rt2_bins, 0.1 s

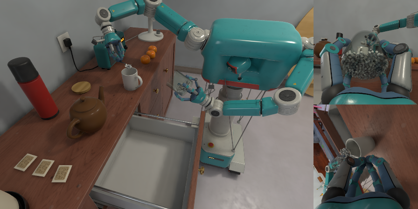R 294 -627 355, 39 47 -79, -89 -3 -45, 1, tips 0 -6 122, 9 0 125, 0 8 124, -8 0 123. L 326 -292 274, 0 -86 52, -66 39 65, 81, tips 0 47 123, 50 0 123, 0 -48 123, -46 0 123. Camera 1022 -207 770, -71 -22 -67, -28 96 -2

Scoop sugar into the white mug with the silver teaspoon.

0 128 128 128 128 128 128 255 128 128 128 128 128 128 128 128 128 128 128 128 128 128 128 128 128 128 120 128 128 128 128 128 128 128 128 128 128 128 128
